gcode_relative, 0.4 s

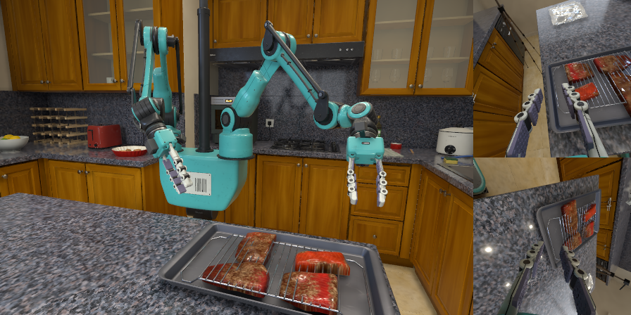R 521 178 156, 21 58 -79, 43 66 61, 35. L 536 654 179, 74 1 -67, 0 -100 -3, 42. Camera 1204 550 382, -94 -29 -19, -30 95 1

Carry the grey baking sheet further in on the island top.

T1 G91 G1 X11.7 Y25.3 Z-41.9 A-16.6 B-13.1 C11.5 S35.3
T2 G91 G1 X19.6 Y17.8 Z-56.0 A-1.2 B9.1 C-0.3 S42.0
